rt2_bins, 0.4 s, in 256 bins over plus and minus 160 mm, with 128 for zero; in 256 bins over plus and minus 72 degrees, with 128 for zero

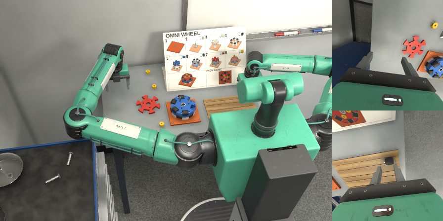R 523 -156 63, 0 0 -100, 0 -100 0, 35. L 569 468 157, 0 0 -100, 0 -100 0, 85. Base. Camera -615 450 1362, 64 -11 -76, -17 -99 1

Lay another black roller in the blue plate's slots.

0 131 124 123 128 128 128 174 128 128 128 128 128 128 59 128 128 128
